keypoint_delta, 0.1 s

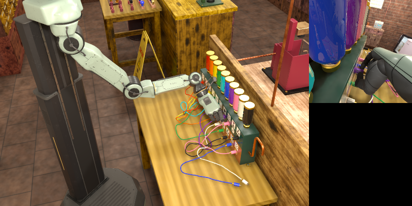R 287 1201 1384, 43 90 -2, 17 -10 -98, 1, tips 23 41 127, 24 69 130, 8 54 75, -14 52 67. Base. Camera 1331, -4 61 79, 100 6 0

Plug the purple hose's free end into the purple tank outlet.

R499500500500500495499501504t500505498i501494498m500500500r500499500 B500500500
